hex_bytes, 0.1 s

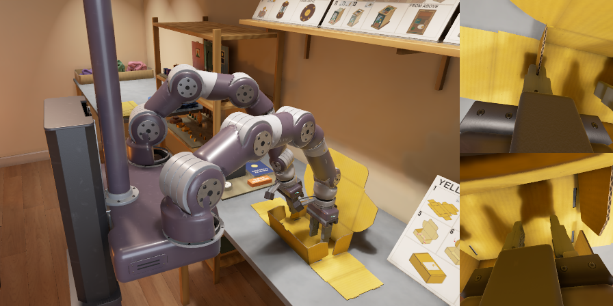R 301 721 976, 1 100 0, 46 0 -89, 43. L 240 702 1114, 29 94 18, 47 2 -88, 3. Base. Camera 756, 1 40 92, 100 -2 0

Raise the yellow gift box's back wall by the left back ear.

7C681D75780D80E80BF747EE7FA802812849808FFF800800800
